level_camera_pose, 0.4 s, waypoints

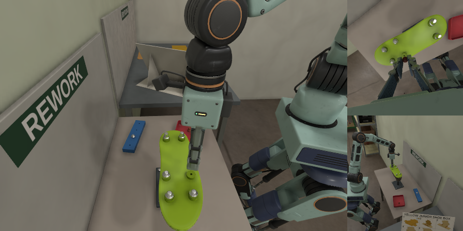R 52 312 274, -1 100 0, 16 0 99, 17. Base. Camera 576, 1 58 81, 100 -2 0
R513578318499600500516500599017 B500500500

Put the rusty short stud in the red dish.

R517572332491600498542505591012
